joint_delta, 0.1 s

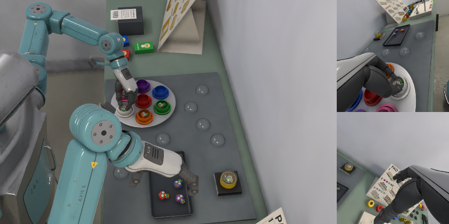R joints 127 27 -56 83 73 -115 48, 541 -171 1231, 0 0 -100, 100 0 0, 96, tips 15 -12 123, 21 106 124, 4 106 125. L joints 87 106 -78 129 117 -52 -15, 360 335 905, -17 -23 -96, -82 57 1, 8, tips 16 -31 124, 15 -64 126, 6 -44 71. Torso joints 196. Base. Camera 581 -563 1896, -5 66 -75, 100 7 0

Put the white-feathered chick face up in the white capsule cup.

L500500499500500501499507t499506500i499498500m500500500 B500500500
